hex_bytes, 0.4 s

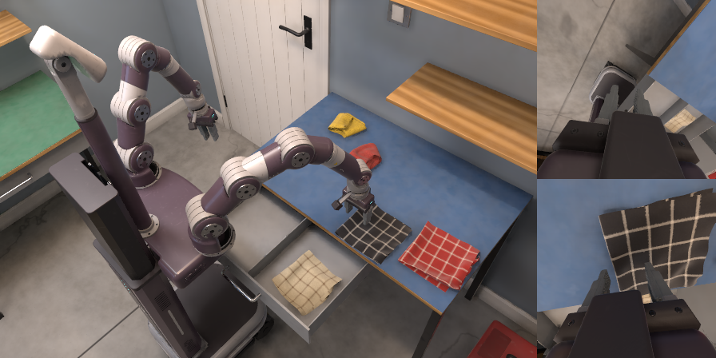R 190 1259 889, 6 100 2, 70 -3 -71, 64. L -327 1172 1225, 14 99 -3, 93 -14 -34, 30. Base. Camera 2066, -7 76 65, 100 9 0

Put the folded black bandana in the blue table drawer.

7FA7F79187FE7F280A52D800800800800800800AEB800800800
